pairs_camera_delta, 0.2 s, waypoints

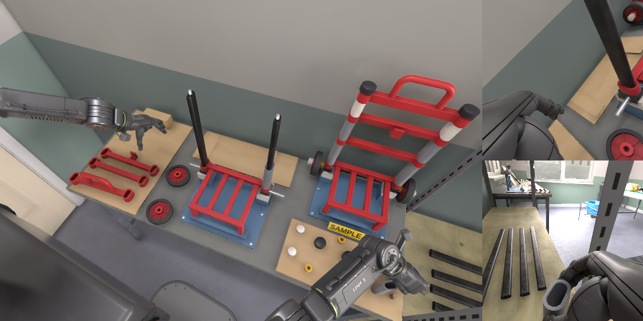R 479 317 723, 50 20 84, 52 70 -48, 35, tips 13 15 104, 20 63 105, 6 63 105, -9 34 53, -18 33 48. L -295 -72 856, 6 60 80, -63 64 -44, 81, tips 12 10 103, 20 -87 105, 5 -89 106, -9 -34 55, -18 -33 50. Base. Camera 890, 0 -56 -83

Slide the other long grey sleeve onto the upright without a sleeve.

R: position x=+0 y=-6 z=-9 grip=-15 thumb thumb_x=+0 thumb_y=+10 thumb_z=-2 index index_x=+0 index_y=-6 index_z=-1 middle middle_x=+0 middle_y=-6 middle_z=-1 ring ring_x=+0 ring_y=+0 ring_z=-2 little little_x=+0 little_y=+0 little_z=-2 | L: position x=-8 y=+3 z=+5 rotation rx=+0.2 ry=-0.4 rz=-0.6 grip=-16 thumb thumb_x=+1 thumb_y=-14 thumb_z=+1 index index_x=+0 index_y=+10 index_z=+0 middle middle_x=+0 middle_y=+10 middle_z=-1 ring ring_x=+0 ring_y=+0 ring_z=+0 little little_x=+0 little_y=+0 little_z=+0 | base forward=+0 left=+0 turn_left=+0.0
